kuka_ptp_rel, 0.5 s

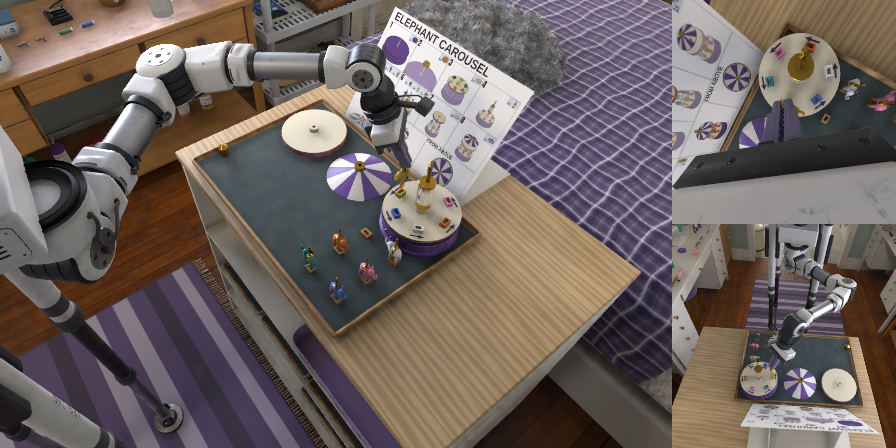R joints -51 96 84 92 83 71 1, 849 -15 167, 30 -28 -91, -68 -74 1, 3. Torso joints 682. Base. Camera 364 -550 858, 32 53 -79, 86 -51 0

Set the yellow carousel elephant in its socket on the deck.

PTP_REL {A1 0.02, A2 -0.60, A3 0.34, A4 -0.17, A5 0.14, A6 -0.32, A7 1.15}
GRIP(6.1)
